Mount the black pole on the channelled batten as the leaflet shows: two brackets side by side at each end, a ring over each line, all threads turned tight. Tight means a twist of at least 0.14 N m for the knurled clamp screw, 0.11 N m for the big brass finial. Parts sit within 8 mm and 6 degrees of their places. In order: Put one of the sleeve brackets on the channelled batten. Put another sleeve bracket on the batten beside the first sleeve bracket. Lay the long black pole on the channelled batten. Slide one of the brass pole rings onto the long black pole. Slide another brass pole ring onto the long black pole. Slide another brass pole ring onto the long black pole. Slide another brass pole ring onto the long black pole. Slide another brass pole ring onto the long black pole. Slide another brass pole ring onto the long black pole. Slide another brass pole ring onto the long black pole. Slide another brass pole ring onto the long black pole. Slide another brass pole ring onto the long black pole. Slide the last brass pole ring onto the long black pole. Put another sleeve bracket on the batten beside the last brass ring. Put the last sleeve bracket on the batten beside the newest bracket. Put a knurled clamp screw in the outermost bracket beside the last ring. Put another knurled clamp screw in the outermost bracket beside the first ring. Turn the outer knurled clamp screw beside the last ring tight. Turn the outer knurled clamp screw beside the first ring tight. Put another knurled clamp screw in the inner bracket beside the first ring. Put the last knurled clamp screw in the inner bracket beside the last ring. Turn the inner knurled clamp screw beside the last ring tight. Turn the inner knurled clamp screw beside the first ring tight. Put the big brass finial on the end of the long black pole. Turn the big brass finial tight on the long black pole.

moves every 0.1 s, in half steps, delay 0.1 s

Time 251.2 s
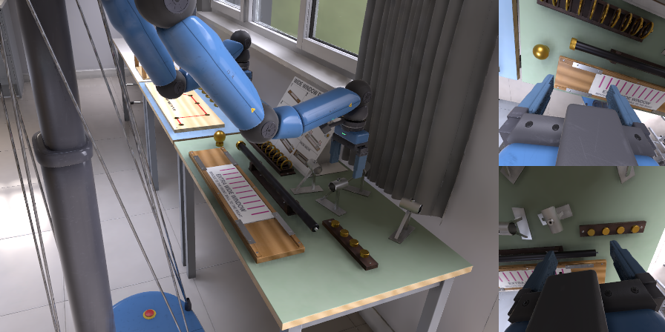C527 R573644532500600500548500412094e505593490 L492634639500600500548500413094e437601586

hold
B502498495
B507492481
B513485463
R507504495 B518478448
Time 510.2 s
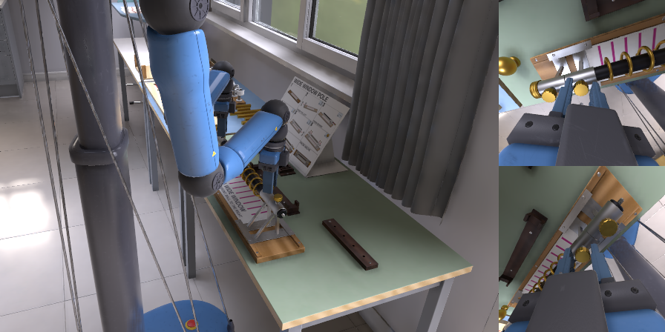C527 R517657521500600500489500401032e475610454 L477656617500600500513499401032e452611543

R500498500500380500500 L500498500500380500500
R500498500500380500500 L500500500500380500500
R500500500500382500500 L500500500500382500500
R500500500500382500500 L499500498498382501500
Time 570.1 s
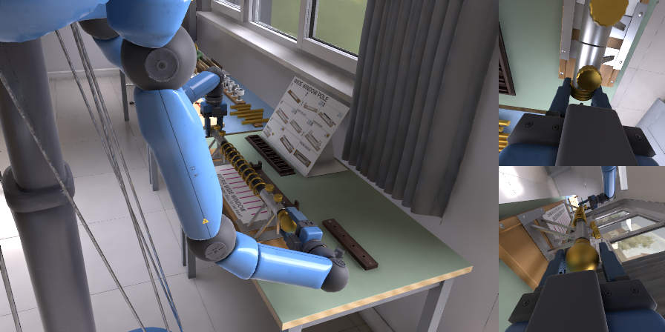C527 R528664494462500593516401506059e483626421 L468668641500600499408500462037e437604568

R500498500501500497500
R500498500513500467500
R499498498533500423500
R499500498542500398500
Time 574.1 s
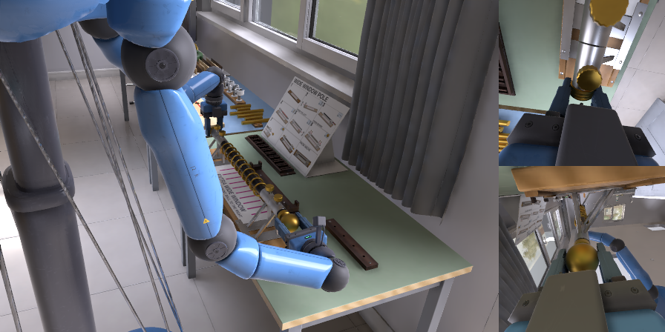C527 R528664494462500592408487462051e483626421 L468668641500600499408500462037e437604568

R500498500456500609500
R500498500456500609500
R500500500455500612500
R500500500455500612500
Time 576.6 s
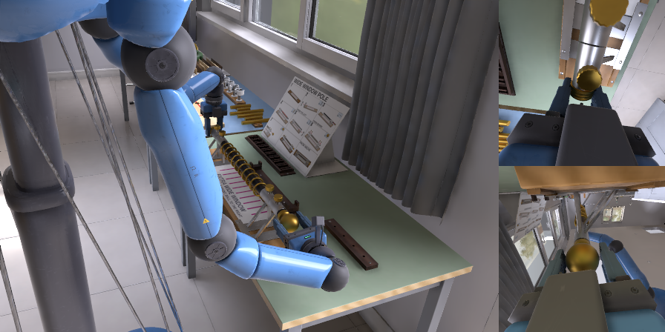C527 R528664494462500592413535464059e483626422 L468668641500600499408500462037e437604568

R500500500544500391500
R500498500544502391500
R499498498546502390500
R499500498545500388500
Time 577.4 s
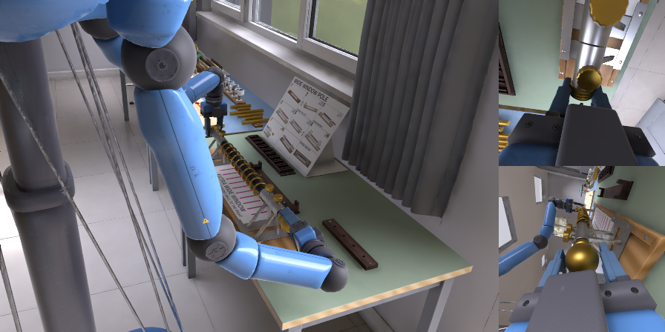C527 R528664494462500593551584521059e483626421 L468668641500600499408500462037e437604568

R500500500544500391488
R500500500531500424500
R499500498513500467500
hold
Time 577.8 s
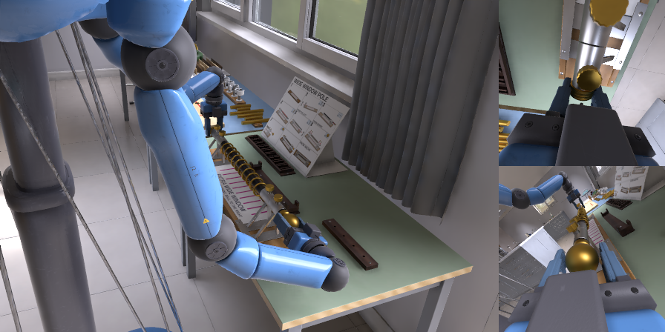C527 R528664494462500592586538535053e483626422 L468668641500600499408500462037e437604568

hold
hold
hold
R500500500487500533500
R500500500468500579500
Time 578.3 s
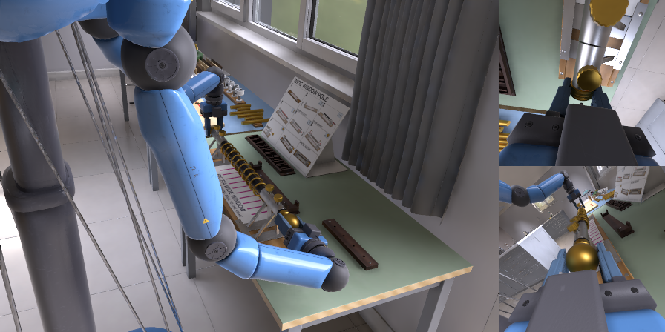C527 R528664494462500592582547534051e483626422 L468668641500600499408500462037e437604568

R500500500459500604500
R500500500456500609500
R500500500454500610500
R500500500454500610500
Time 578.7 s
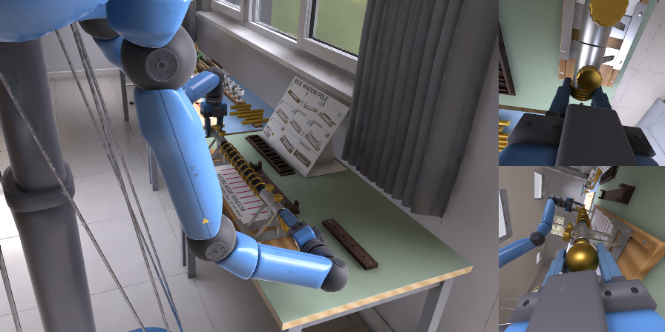C527 R528664494462500593519598508051e483626421 L468668641500600499408500462037e437604568

R500500500456500609500
R500498500456500609500
R500498500455500612500
R500498500455500612500
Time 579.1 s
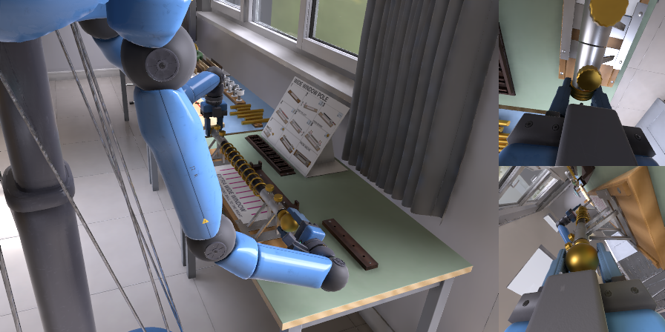C527 R528664494462500593441577476051e483626421 L468668641500600499408500462037e437604568

R500498500457500611500
R500498500456500609500
R500498500456500609500
R500498500455500612500
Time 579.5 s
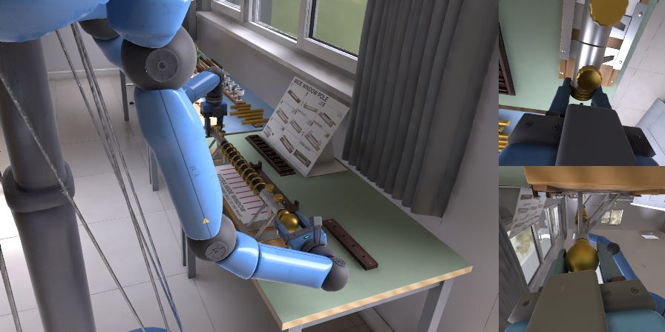C527 R528664494462500592408499462051e483626422 L468668641500600499408500462037e437604568

R500498500455500612500
R500498500456500609500
R500500500456500609500
R500500500455500612500
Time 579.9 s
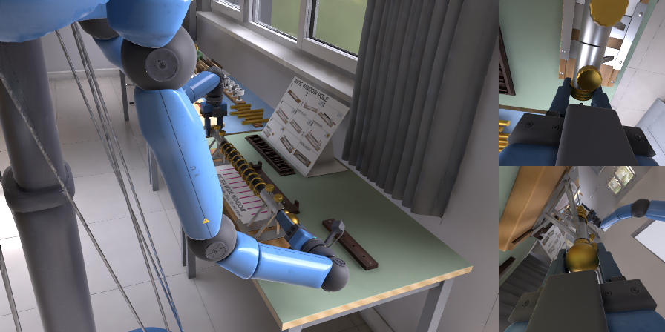C527 R528664494462500592443421477051e483626422 L468668641500600499408500462037e437604568

R500500500455500612500
R500500500456500609500
R500500500469500576500
R500500500487500533500
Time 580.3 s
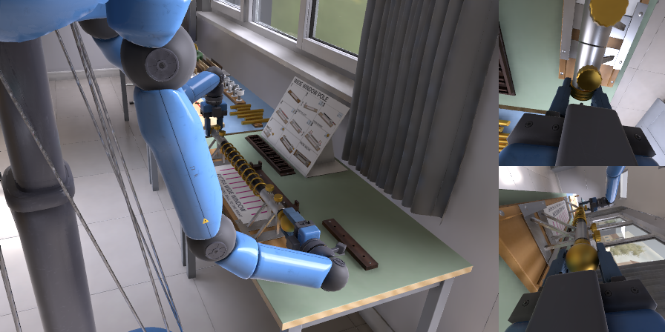C527 R528664494462500593512401505051e483626422 L468668641500600499408500462037e437604568

hold
hold
R500500500500500500510
R500500500500500500508
hold
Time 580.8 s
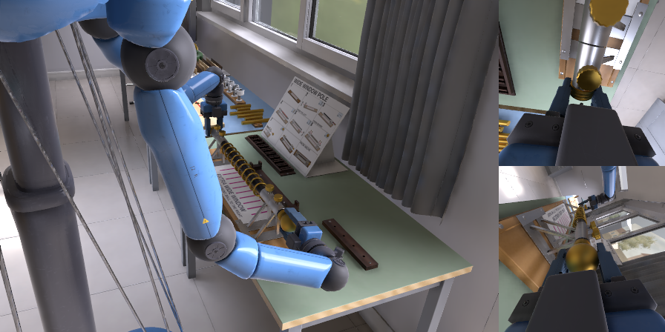C527 R528664494462500593516401507051e483626422 L468668641500600499408500462037e437604568

hold
R500498500501500497500
R499498498513500467500
R497500499531500426500
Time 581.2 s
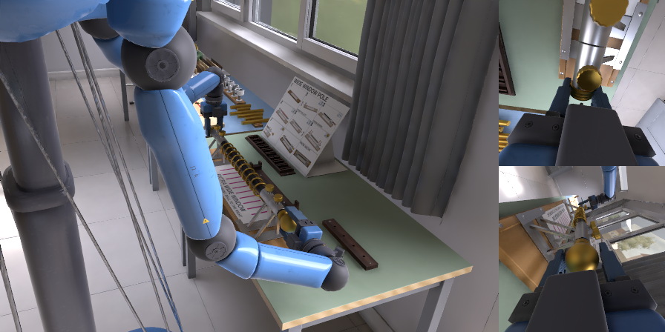C527 R528664494462500593506400503059e483626421 L468668641500600499408500462037e437604568

R500500500541500401500
R500498500543500394500
R500498500544500393500
R499500498544500393500
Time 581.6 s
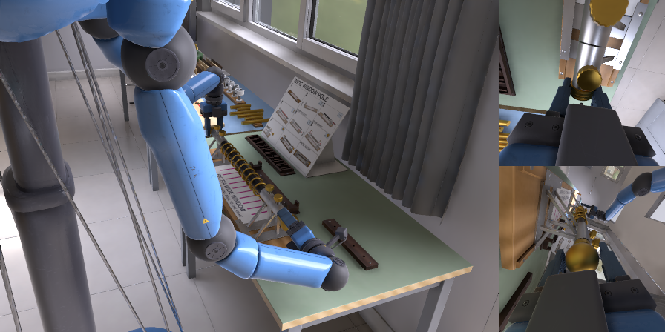C527 R528664494462500592435429473059e483626422 L468668641500600499408500462037e437604568

R500500500544500393500
R500500500543500394500
R500500500543500394500
R499500498544500393500
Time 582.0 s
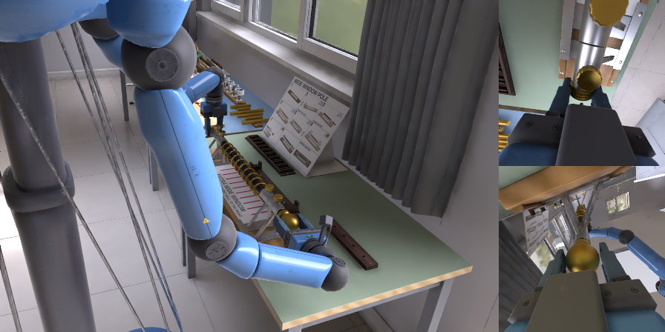C527 R528664494462500592408508462059e483626422 L468668641500600499408500462037e437604568

R499498498544500393500
R500498500544502393500
R500500500544502393500
R500500500543500394496
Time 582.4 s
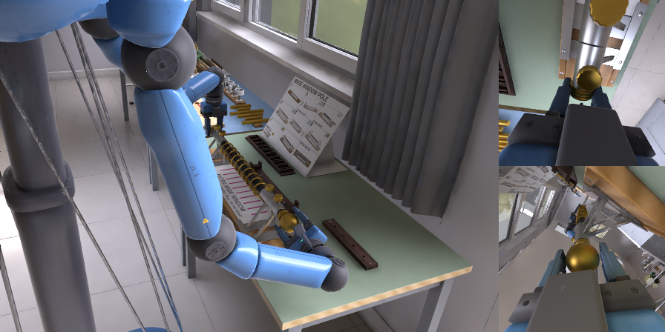C527 R528664494462499593446582479059e483626422 L468668641500600499408500462037e437604568

R500500500529500425500
R499500498511500468500
hold
R500498500500500500496
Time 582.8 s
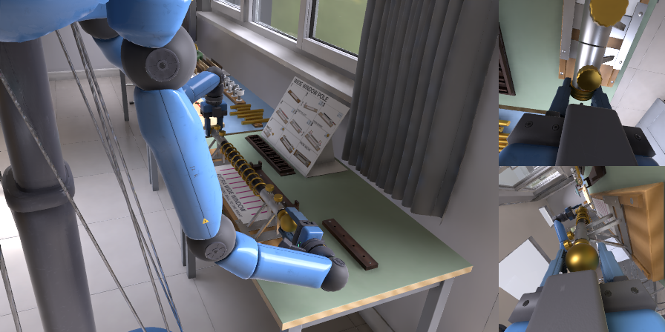C527 R528664494462500593477597491055e483626421 L468668641500600499408500462037e437604568

hold
R500498500500500500496
hold
R500500500501500502500
R500500500487500533500
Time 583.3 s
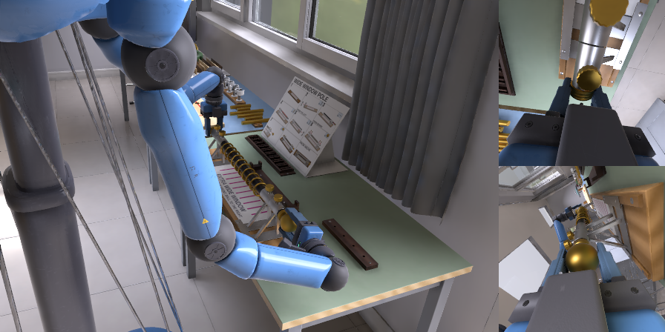C527 R528664494462500593477597491052e483626421 L468668641500600499408500462037e437604568

R500498500469500576500
R500498500460500601500
R500498500457500606500
R500498500457500606500
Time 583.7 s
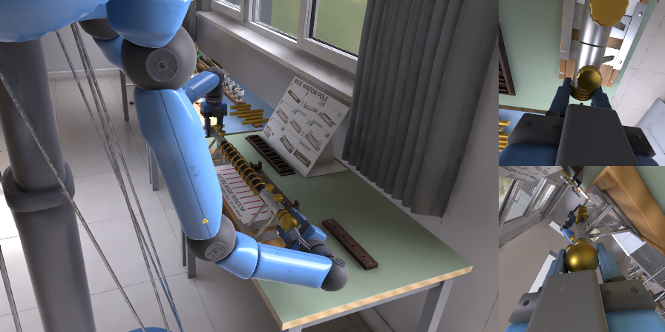C527 R528664494462500592429564471052e483626422 L468668641500600499408500462037e437604568

R500498500457500606500
R500498500457500606500
R500498500457500606500
R500500500458500608500
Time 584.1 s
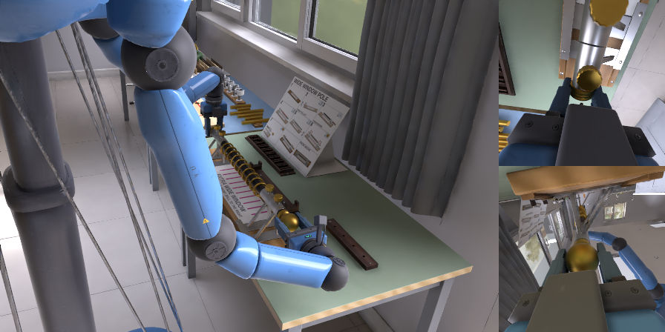C527 R528664494462500592409483462052e483626422 L468668641500600499408500462037e437604568

R500500500456500609500
R498500501456500607500
R500500500456500607500
R500500500457500606500
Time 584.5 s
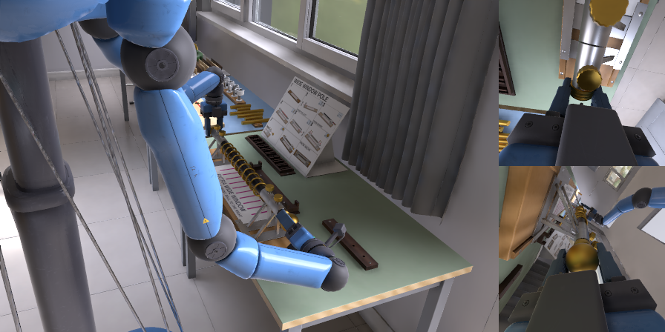C527 R528664494462500593454414481052e483626422 L468668641500600499408500462037e437604568

R500500500457500606500
R498500501469500576500
R500500500487500533500
hold
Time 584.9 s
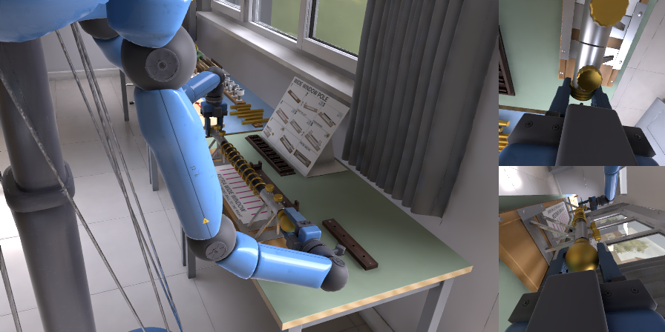C527 R528664495462500593514401505052e483626422 L468668641499600499408499462038e437604568

hold
R499498498498500501519 L500498500502500499522
hold
hold
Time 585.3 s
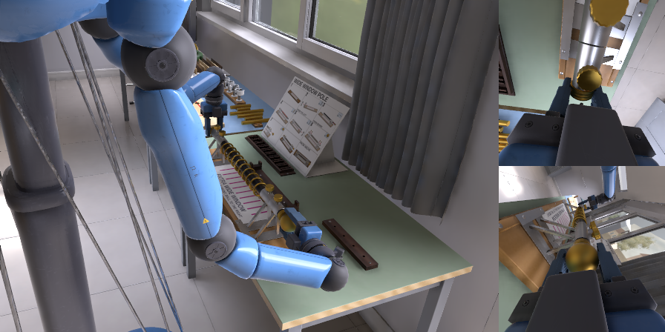C527 R528664494462500593516401506052e483626421 L468668641499600500408499462037e437604568

hold
hold
R500500500
R502500495 L499494498
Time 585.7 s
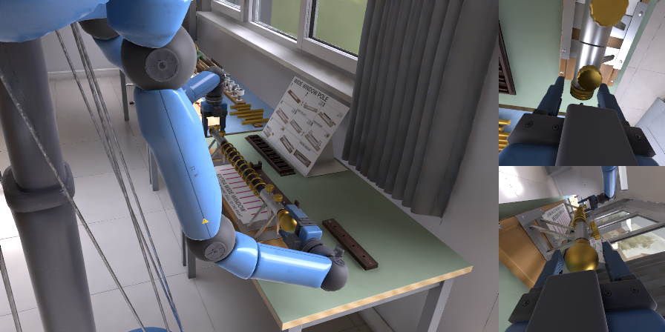C527 R528664494462500593516401506071e483626421 L468667641500600500408500462060e437605568

R508500477 L500472500
R514500458 L500448500
R515500445 L500432500
R507498440 L499426498
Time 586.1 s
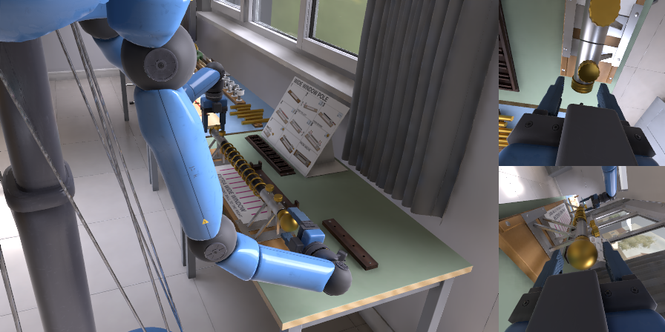C527 R530664488462500593516401506071e484626420 L468660641500600500408500462060e437605568

R484500442 L500418500
R461500449 L500418500
R444500460 L500434500
R437498471 L500458500
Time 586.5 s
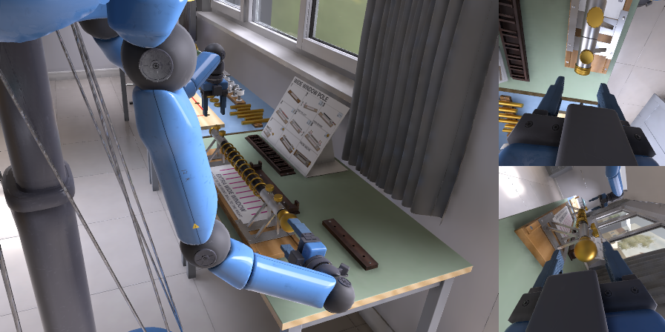C527 R526664476463500593516401507071e475628417 L468642641500600500408500462060e437602570

R447498480 L498480501
R467500487
R485500495
hold
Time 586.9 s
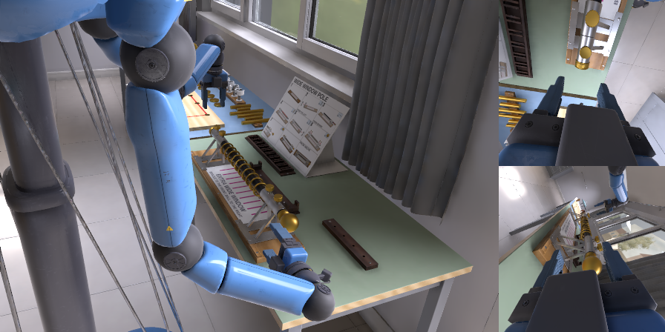C527 R516664472462500593515401507071e466628416 L468639641500600500408500462060e438602570

L502500499
hold
hold
hold
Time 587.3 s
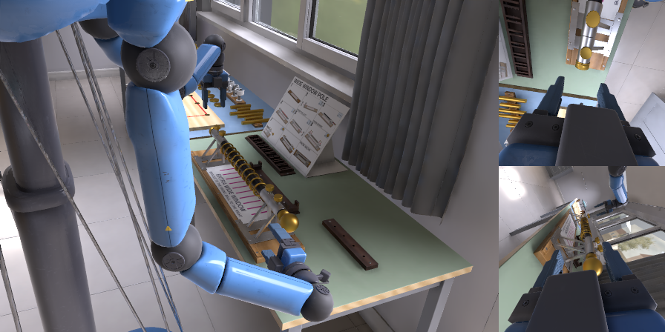C527 R516664472462500593516401506071e467628416 L468639641500600500408500462060e438602570

hold
hold
hold
hold
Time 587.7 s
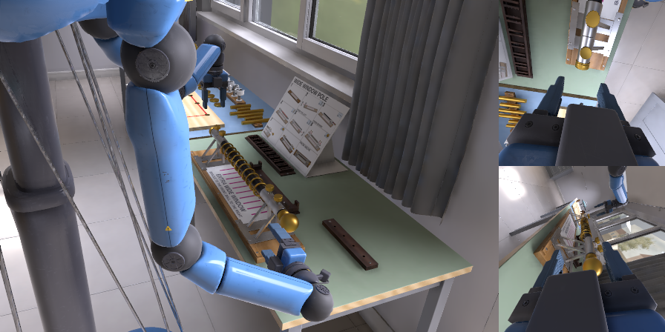C527 R516664472462500593516401506071e467628416 L468639641500600500408500462060e438602570

hold
hold
hold
hold
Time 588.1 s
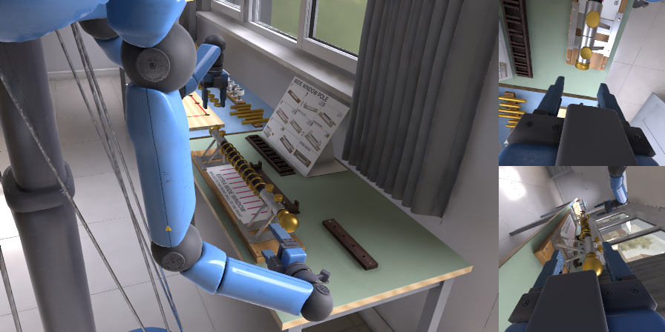C527 R516664472462500593516401506071e467628416 L468639641500600500408500462060e438602570

done
